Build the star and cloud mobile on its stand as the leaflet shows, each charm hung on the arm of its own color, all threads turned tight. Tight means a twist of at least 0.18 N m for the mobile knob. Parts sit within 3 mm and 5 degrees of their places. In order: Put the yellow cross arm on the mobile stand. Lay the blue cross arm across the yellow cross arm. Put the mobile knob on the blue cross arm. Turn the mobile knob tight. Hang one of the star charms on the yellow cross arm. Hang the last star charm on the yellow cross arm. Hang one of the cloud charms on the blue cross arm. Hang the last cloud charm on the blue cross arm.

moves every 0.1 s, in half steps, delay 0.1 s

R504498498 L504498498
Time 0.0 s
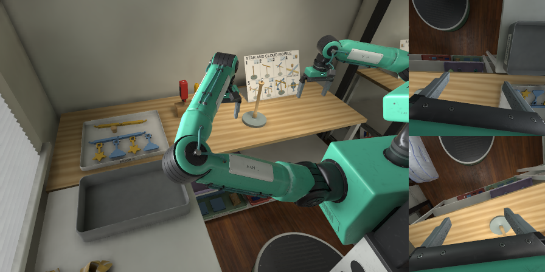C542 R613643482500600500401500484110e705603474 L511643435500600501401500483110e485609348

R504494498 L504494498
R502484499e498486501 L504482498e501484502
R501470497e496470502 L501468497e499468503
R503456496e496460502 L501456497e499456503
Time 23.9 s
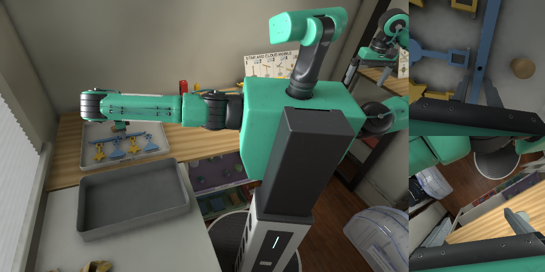C542 R644612454500600500400500508110e724597427 L387725497500600502468498595033e404620419

hold
L502498499500500500467
hold
hold
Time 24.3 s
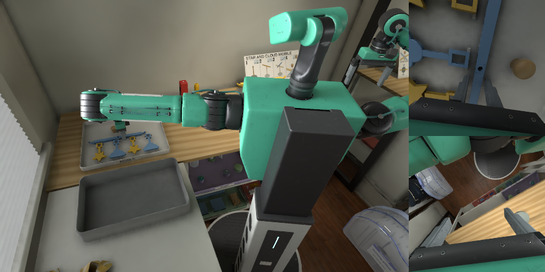C542 R644612454500600500400500508110e724597427 L387725497500600502468498595021e404620419

hold
L501492497
L501482497
L504466500500498500500
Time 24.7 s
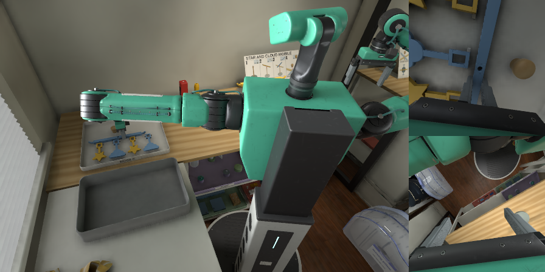C542 R644612454500600500400500508110e724597427 L387724497500600502468498595017e404620418

L513450502500496500500
L528434505500492500500e499498473
L546424509500486500500
L566424516500480500500
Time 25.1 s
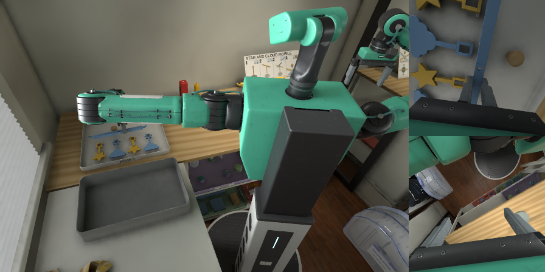C542 R644612454500600500400500508110e724597427 L391712498500600502463498593017e404618414

L582432521499478498500
L598438528499476498500
L604442532499474498500
L606444531500474500500
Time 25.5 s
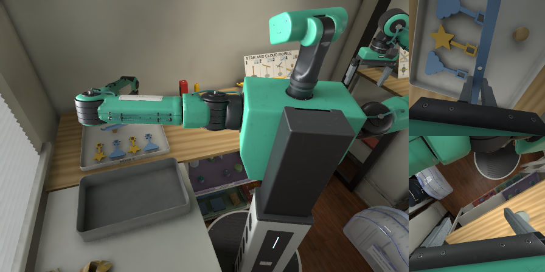C542 R644612454500600500400500509110e724596427 L410698504500600502447498585017e404618412

L608444530500474500500
L608444530499474498500
L608442530499474498500
L607444528499474498500
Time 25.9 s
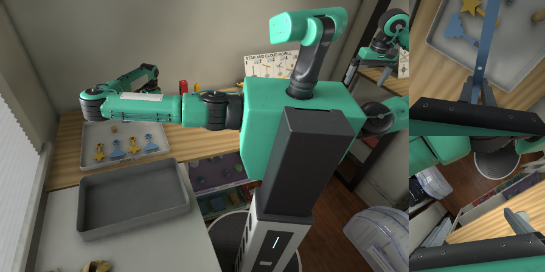C542 R644612454500600500400500508110e724596427 L433685510500600502431499573017e404619420

L607444528500474500500
L606444531500474500500
Re500500500 L606444531499474498500e518504591
L608442530499472498500
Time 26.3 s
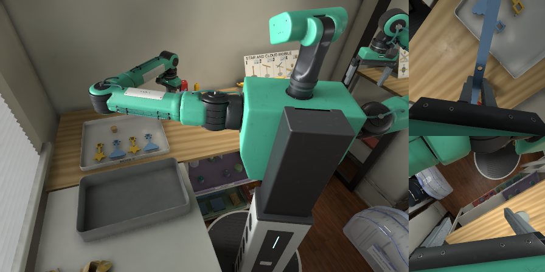C542 R644612454500600500400500508110e724596427 L457673517500600501418499558017e406622435

L608442530500472500500
L608444530500474500500
L608442530502474499500
L608442530502474499500e555480600
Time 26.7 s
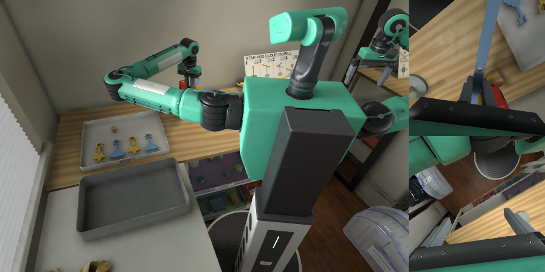C542 R644612454500600500400500508110e724596427 L480661524500600501408500539017e412622457

L607444528500474500500
L607450528500474500500
L609458529501474497500
L612468530501474497500
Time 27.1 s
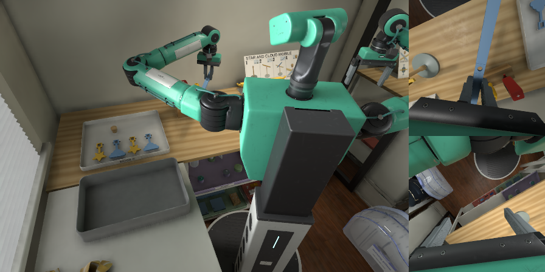C542 R644612454500600500400500508110e724597427 L504649531500600501402500520017e425617479

L612478530500474500500
L616488532500474500500e595480578
L616496532502474499500e594482567
L618500531502474499500e600486561
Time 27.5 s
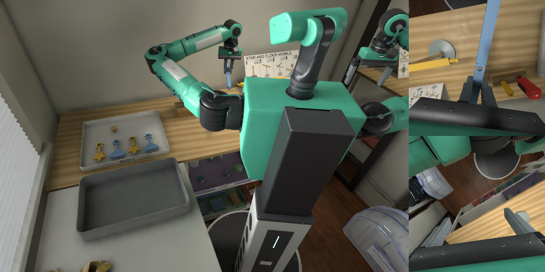C542 R644612454500600500400500508110e724597427 L529646538500600500400500500017e445613497

L618502531502474499500
L613506531502474499500
L608512530502476499500
L597516527502478499500
